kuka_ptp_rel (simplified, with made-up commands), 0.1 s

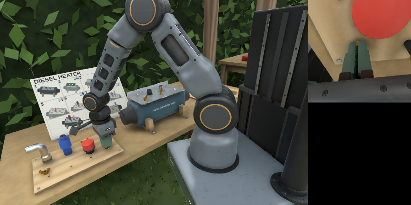R joints 30 27 118 0 35 -56, 401 -200 25, 0 0 -100, 43 -90 0, 2. Torso joints 412. Base. Camera 308 394 429, -17 -90 -40, -97 22 -8

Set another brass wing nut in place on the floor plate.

PTP_REL {A1 -0.01, A2 -1.85, A3 -0.28, A4 -0.02, A5 2.16, A6 -0.46}
GRIP(0.0)
